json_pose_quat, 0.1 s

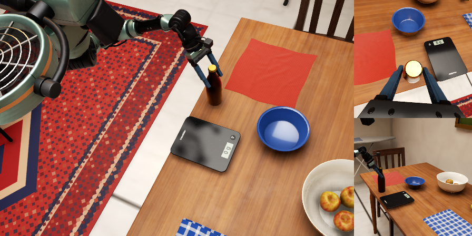R 369 244 895, 51 -18 -84, -33 -95 0, 53. Camera 735 -452 1957, -34 40 -85, 89 44 -14
{"arm": {"position": [0.369, 0.244, 0.895], "rotation": [0.048, 0.946, -0.158, 0.280], "gripper": 0.053}}

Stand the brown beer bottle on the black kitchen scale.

{"arm": {"rotation": [0.048, 0.946, -0.157, 0.280], "gripper": 0.046}}
